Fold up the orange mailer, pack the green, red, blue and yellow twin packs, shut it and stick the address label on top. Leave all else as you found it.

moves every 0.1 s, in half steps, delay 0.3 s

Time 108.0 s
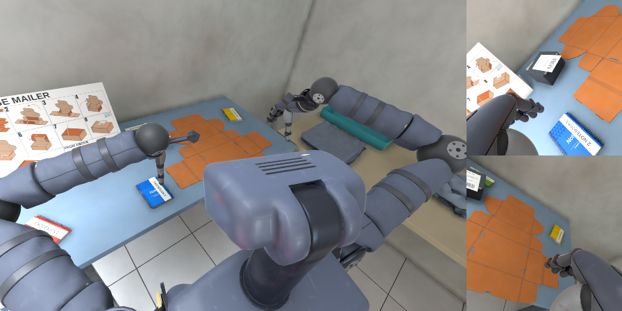C541 R554606414500600500456500590096t515488623i521606624m504606625r487607622l472604602e631566347 L456629373500600500544500410096t515512623i521394624m504394625r487393622l472396602e402598305

hold
R500496500 L500496500
R500484500e500484500 L500484500e500484500
R500468500e500468500 L500468500e500468500
R500456498e500458500 L500456498e500458500
R500448498e498454500 L500448498e500454500
R500448500e498454500 L500450500e500454500
R500456500e498456500 L500458500e500458500
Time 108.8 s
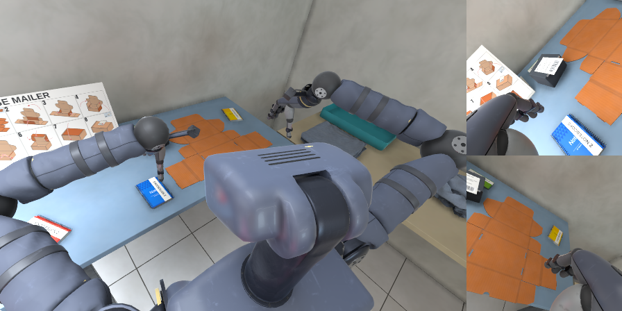C541 R554601415500600500456500590096t515488623i521606624m504606625r487607622l472604602e631562347 L456624373500600500544500410096t515512623i521394624m504394625r487393622l472396602e402594305

R500460500e500458500 L500458500e500458500
R500458500e500458500 L500456500e500458500
R500458500e500458500 L500458500e500458500
R500460500e500460500 L500460500e500460500
R500462500e500462500 L500462500e500460500
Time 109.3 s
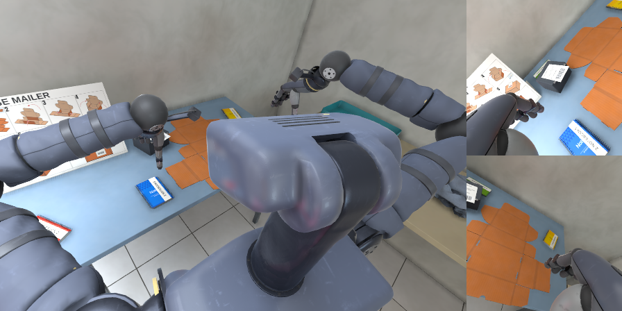C541 R554588415500600500456500590096t515488623i521606624m504606625r487607622l472604602e630550347 L456611373500600500544500410096t515512623i521394624m504394625r487393622l472396602e402582305

R500468500e502464500 L500468500e498464500
R500478500e503470503 L500480500e498472500
hold
hold
hold
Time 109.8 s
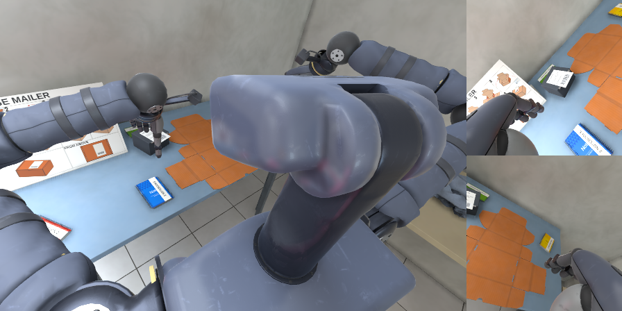C541 R554578415500600500456500590096t515488623i521606624m504606625r487607622l472604602e630539347 L456601373500600500544500410096t515512623i521394624m504394625r487393622l472396602e402571305

hold
hold
L500498498 B500500499
B500500493
B500500485
B500500475
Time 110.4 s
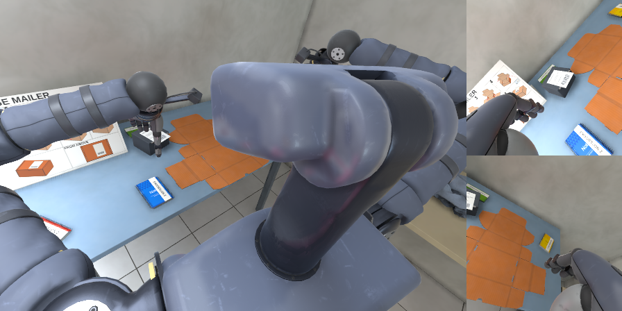C541 R554577415500600500456500590096t515488623i521606624m504606625r487607622l472604602e631538347 L456601373500600500544500410096t515512623i521394624m504394625r487393622l472396602e402570305

R504500499 B500500466
L504498501 B500500458
B500500450
B500500444
B500500437
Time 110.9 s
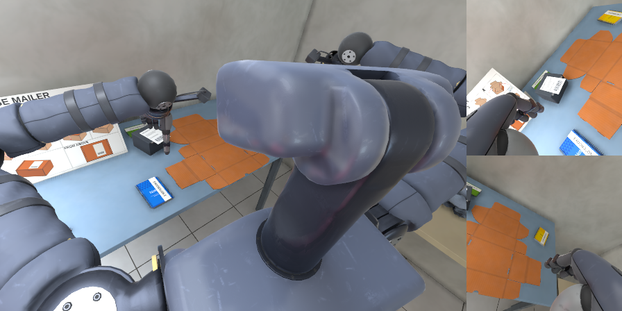C541 R564577413500600500463500593096t515488623i521606624m504606625r487607622l472604602e636538340 L463601377500600500537500407096t515512623i521394624m504394625r487393622l472396602e405570313

R502500499 B500500432
L502500500 B500500427
B500500424
B500500421
B500500419
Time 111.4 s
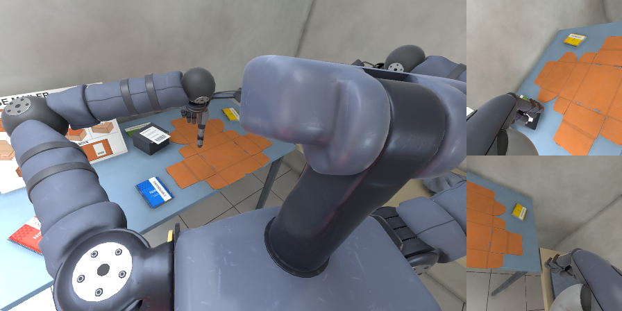C541 R594577401500600500484500599096t515488623i521606624m504606625r487607622l472604602e649538315 L489601389500600500516500401096t515512623i521394624m504394625r487393622l472396602e417570340

B500500418
B500500419
B500500420
B500500422
B500500425
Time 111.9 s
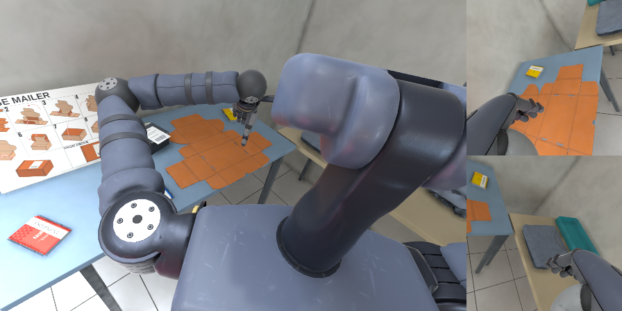C541 R630577376500600500514500599096t515488623i521606624m504606625r487607622l472604602e656538277 L526601396500600500486500401096t515512623i521394624m504394625r487393622l472396602e443570370

B500500430
B500500436
B500500442
B500500448
R498498501 B500500455
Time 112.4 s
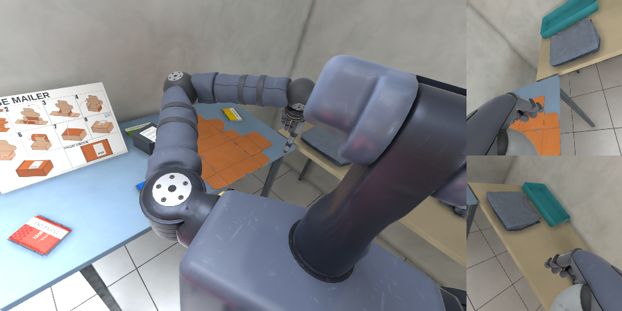C541 R656577343500600500542500591096t515488623i521606624m504606625r487607622l472604602e653538241 L562601392500600500458500409096t515512623i521394624m504394625r487393622l472396602e475570391

L498500501 B500500464
B500500473
R497500503 L496500501 B500500481
B500500490
L498500501 B502500497
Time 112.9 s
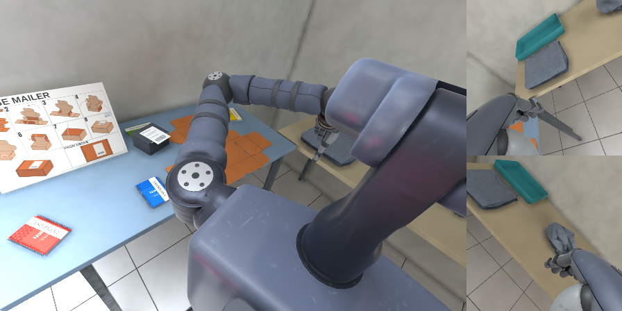C541 R667577318500600500558500582096t515488623i521606624m504606625r487607622l472604602e645538218 L584601384500600500442500419096t515512623i521394624m504394625r487393622l472396602e498570399

R500500502 B509500500
B519500501
B530500501
B539500500
B547500500
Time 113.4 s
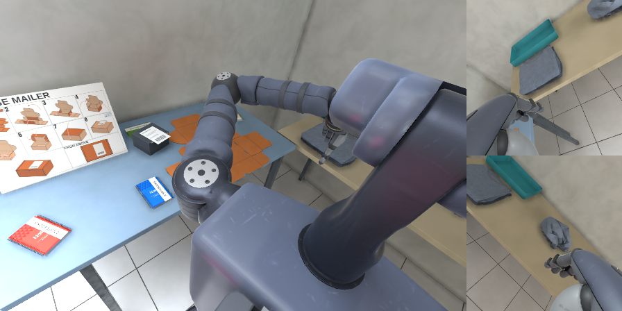C541 R669577314500600500561500579096t515488623i521606624m504606625r487607622l472604602e644538216 L588600382500600500439500421096t515512623i521394624m504394625r487393622l472396602e504570401

B554500500
B560500500
B564500500
B566500500
B567500500
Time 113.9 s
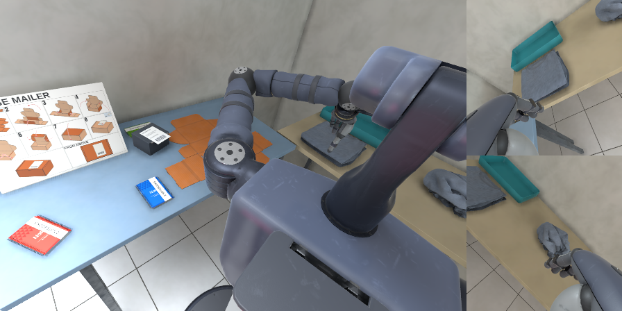C541 R683577332500600500561500579096t515488623i521606624m504606625r487607622l472604602e657538233 L602601401500600500439500421096t515512623i521394624m504394625r487393622l472396602e517570419

B567500500
B565500500
B561500500
B556500500
B550500500
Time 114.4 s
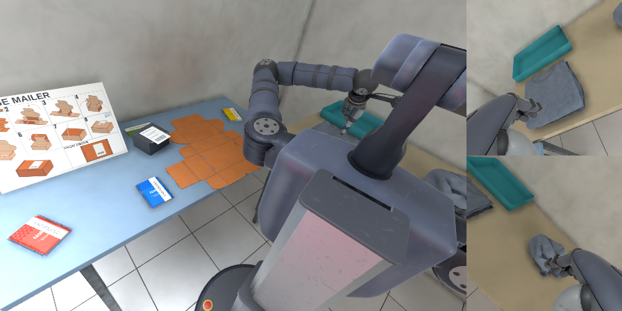C541 R705577361500600500561500579096t515488623i521606624m504606625r487607622l472604602e679538262 L624601429500600500439500421096t515512623i521394624m504394625r487393622l472396602e539570448

B542500500
B533500500
B523500500
B513500500
B504500501
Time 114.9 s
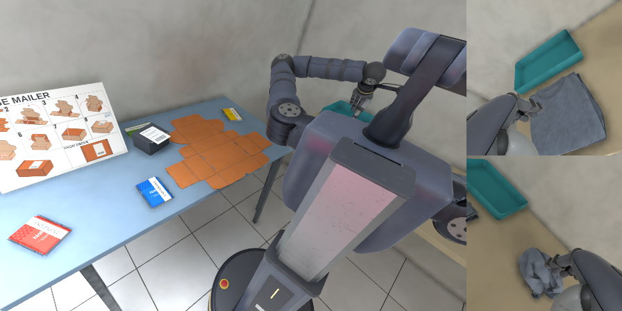C541 R723578385500600500561500579096t515488623i521606624m504606625r487607622l472604602e697538285 L642601453500600500439500421096t515512623i521394624m504394625r487393622l472396602e557570471

B500500506
B499500513
B500500522
B500500529
R499500504 L499500504 B500500537
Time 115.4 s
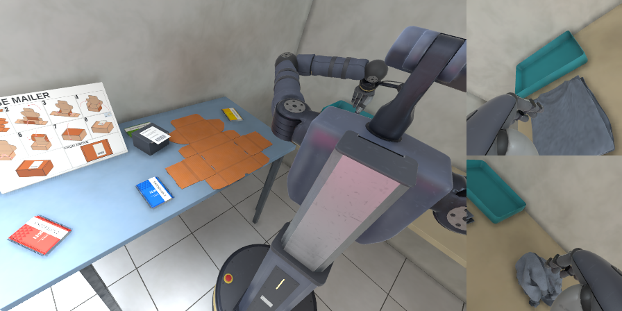C541 R727577390500600500560500580096t515488623i521606624m504606625r487607622l472604602e702538291 L645601458500600500439500420096t515512623i521394624m504394625r487393622l472396602e560570476

B500500543
R496498499 L496498499 B500500550
R498500501 B500500555
B500500561
B500500566
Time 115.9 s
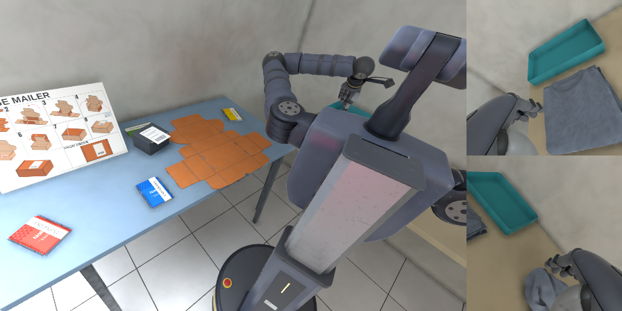C541 R721577406500600500551500586096t515488623i521606624m504606625r487607622l472604602e707538305 L632601464500600500449500414096t515512623i521394624m504394625r487393622l472396602e545570472

L498500500 B500500571
R498498500 B500500575
B500500578
L498500500 B500500580
B500500582
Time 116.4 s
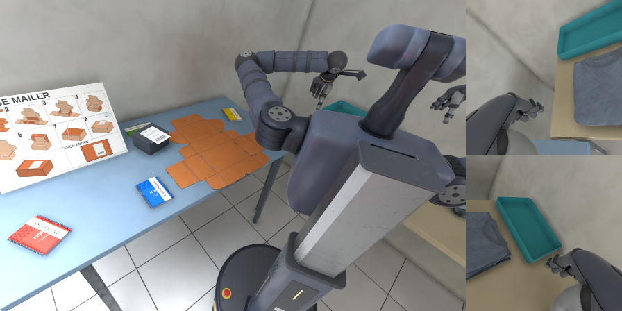C541 R703577436500600500529500596096t515488623i521606624m504606625r487607622l472604602e714537334 L603601471500600500471500404096t515512623i521394624m504394625r487393622l472396602e517570458

B500500583
R498500500 B500500583
B500500583
B500500582
B500500580
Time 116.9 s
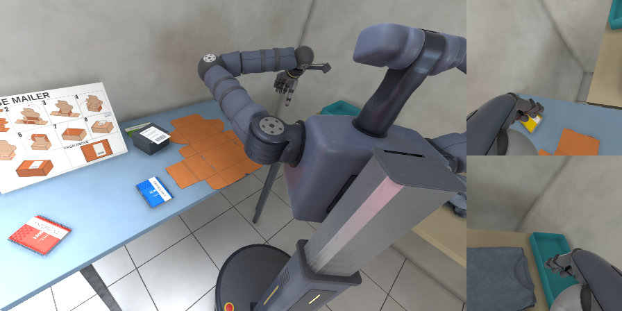C541 R670577467500600500498500600096t515488623i521606624m504606625r487607622l472604602e711537373 L564601470500600500501500400096t515512623i521394624m504394625r487393622l472396602e486570431

B500500577
B500500574
B500500570
B500500565
R502498499 B500500560
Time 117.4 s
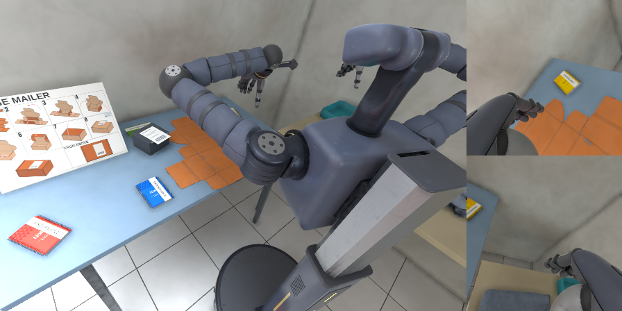C541 R630577486500600500468500595096t515488623i521606624m504606625r487607622l472604602e698537409 L528601457500600500532500405096t515512623i521394624m504394625r487393622l472396602e465570396

B500500554
B500500548
R502500500 L502500500 B500500541
B500500534
R502500500 L501500502 B500500527
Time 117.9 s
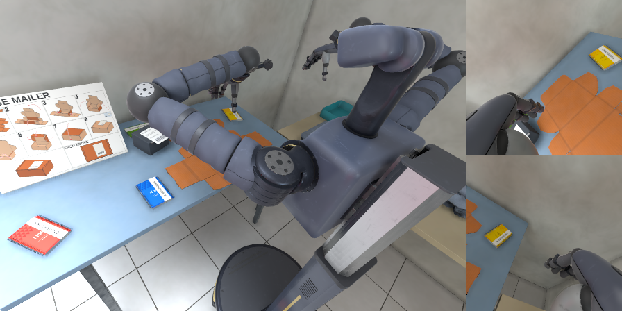C541 R595577492500600500446500584096t515488623i521606624m504606625r487607622l472604602e679537434 L503601439500600500553500415096t515512623i521394624m504394625r487393622l472396602e457570365

B500500519
B500500511
R504500501 L502500500
hold
hold
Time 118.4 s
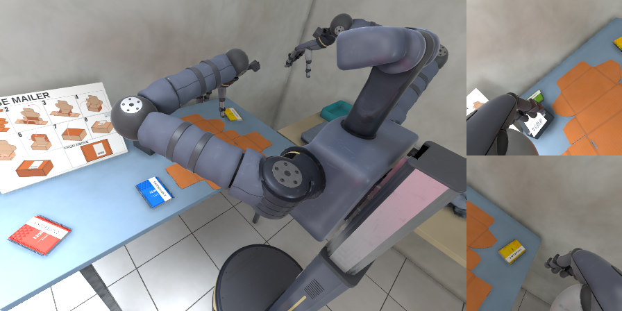C541 R578577492500600500437500577096t515488623i521606624m504606625r487607622l472604602e668537444 L493601428500600500563500423096t515512623i521394624m504394625r487393622l472396602e456570350

hold
hold
hold
Le501526513
Le501554523
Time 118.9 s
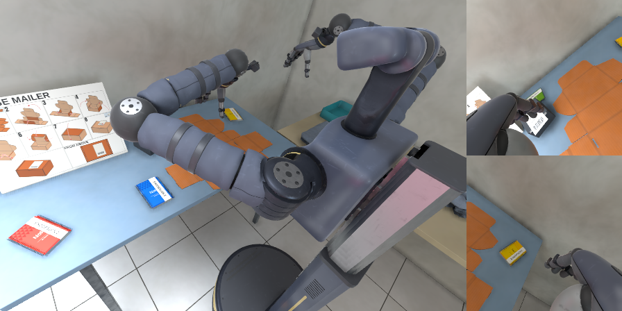C541 R577577492500600500436500577096t515488623i521606624m504606625r487607622l472604602e668538445 L493601428500600500564500423096t515512623i521394624m504394625r487393622l472396602e456570349

Le504564528
Le506564528
Le510562527
Le514556528
Le510540519
